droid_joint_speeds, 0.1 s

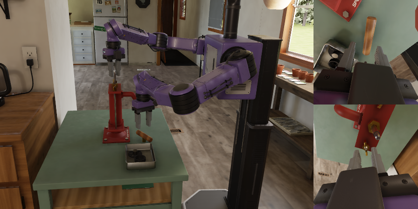R joints 94 12 103 64 -45 -131 -24, 584 -45 304, 0 0 -100, 83 55 0, 26. L joints 69 35 96 106 -73 -108 47, 446 86 92, 0 1 -100, -85 -52 0, 46. Torso joints 731. Base. Camera 453 1287 616, -5 -94 -33, -100 5 2

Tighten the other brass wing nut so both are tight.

[0.00, 0.00, 0.00, 0.00, 0.00, 0.00, 0.00, 0.72, -0.02, -0.03, -0.05, -0.05, -0.05, 0.07, 0.04, 0.51, 0.001, 0.000, 0.000, 0.00]
